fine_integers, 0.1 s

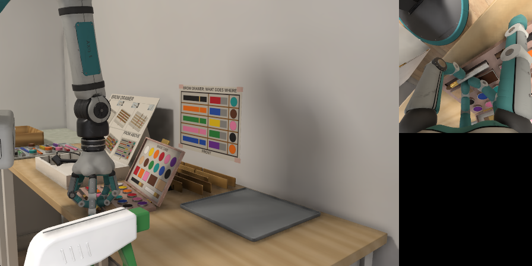R 341 116 15, 0 0 -100, 100 7 0, 11, tips 0 -14 133, 105 -34 136, 8 10 132, -8 11 132, -100 -32 139. Base. Camera 178 -809 347, 44 88 -15, 90 -44 2
34120,11607,1477,-21400,-22989,18,1101,0,-1420,13277,10521,-3444,13595,755,1040,13200,-805,1079,13192,-9955,-3226,13927,0,0,0

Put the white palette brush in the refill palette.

34161,11598,1599,-21399,-22988,17,1717,0,-1697,13268,10523,-3448,13619,925,1336,13206,-1005,1379,13192,-9947,-3228,13934,-1,1,-2
